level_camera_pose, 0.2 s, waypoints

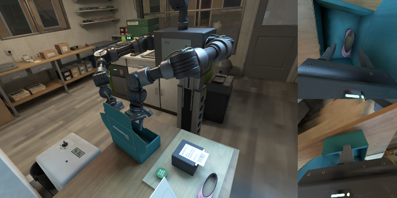R -220 592 726, 33 89 -30, 69 -1 73, 0. L -125 563 613, -18 97 -18, -71 -25 -65, 68. Base. Camera 1500, -4 52 86, 100 8 0
R445648432533589470569499573000 L469641403482597482429475435068 B500500500

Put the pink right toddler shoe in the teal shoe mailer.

R445648431533589470569499573000 L479640396483597485419478446068
